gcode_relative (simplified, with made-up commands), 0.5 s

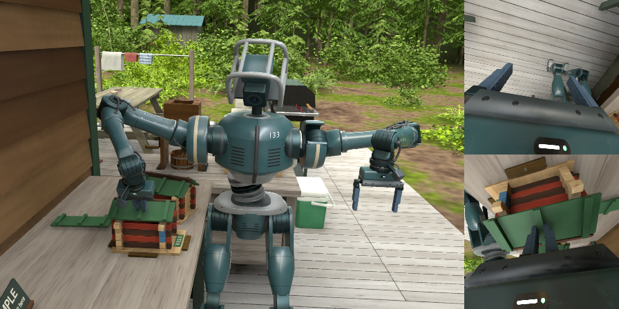R 267 -381 161, -51 0 -86, -2 -100 0, 13. L 362 357 238, 0 0 -100, 0 -100 0, 110. Base. Camera 1485 -73 722, -96 -1 -29, -2 100 4

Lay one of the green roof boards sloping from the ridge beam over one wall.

T1 G91 G1 X-0.4 Y0.7 Z-10.3 A0.0 B-0.3 C0.2 S0.0
